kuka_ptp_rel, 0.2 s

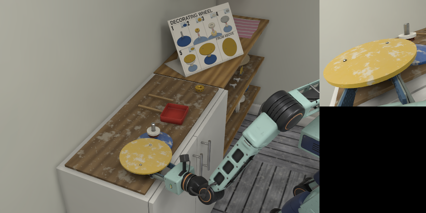R joints -84 78 -17 77 -95 63 157, 471 543 50, 99 9 -12, 9 -100 1, 46. Torso joints 362. Camera -348 1213 1018, 61 -55 -56, -69 -72 -4

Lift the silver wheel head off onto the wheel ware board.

PTP_REL {A1 0.08, A2 0.84, A3 0.09, A4 -0.67, A5 0.08, A6 0.11, A7 0.14}
GRIP(36.8)
